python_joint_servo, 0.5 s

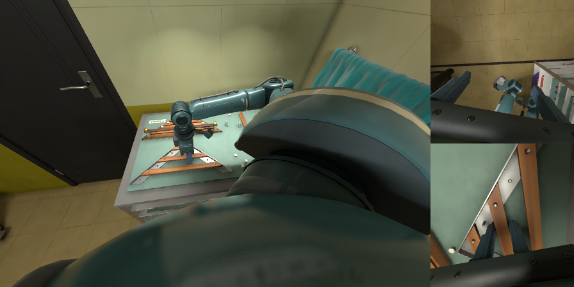R joints 57 63 -74 116 71 -84 4, 387 -275 26, 0 1 -100, -73 68 0, 26. L joints 98 97 -78 121 -81 107 -123, 302 435 237, 1 0 -100, 52 -85 0, 110. Torso joints 265. Base. Head -51 48. Camera 79 -61 503, 42 -52 -75, -78 -63 0
right.servo_j([0.996, 1.101, -1.286, 2.016, 1.242, -1.463, 0.072])
right.gripper.move(0.026)
left.servo_j([1.708, 1.686, -1.366, 2.105, -1.413, 1.863, -2.154])
left.gripper.move(0.110)
torso.move(0.265)
base.move(0.000, 0.000, 0.000)
head.move(-0.891, 0.842)

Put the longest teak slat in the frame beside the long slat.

right.servo_j([1.031, 1.176, -1.249, 2.082, 1.308, -1.505, -0.005])
right.gripper.move(0.037)
left.servo_j([1.708, 1.687, -1.366, 2.107, -1.413, 1.864, -2.153])
